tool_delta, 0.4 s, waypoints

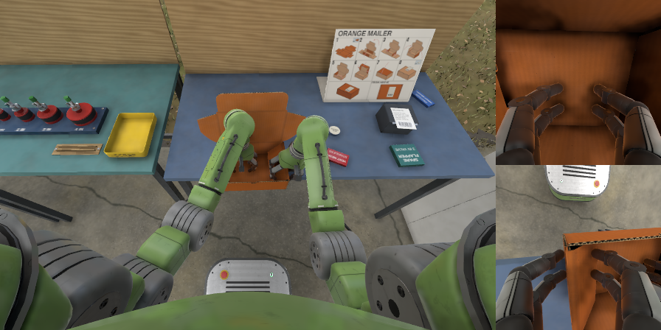R 126 690 360, -20 98 0, -98 -20 -3, 39, tips 18 -28 146, 18 27 146, -18 27 146, -18 -27 146. L -25 720 410, 1 100 1, -100 1 -4, 45, tips 19 30 146, 18 -31 146, -18 -31 147, -18 30 146. Base. Head 0 60. Camera 1517, 0 87 50, 100 0 0

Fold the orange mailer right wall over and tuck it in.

R496494507519500501489t500506500i500492499m500491499r500508498 L502501510500501500505t499502500i500498502m500500500r500498500 B500500500 E501500
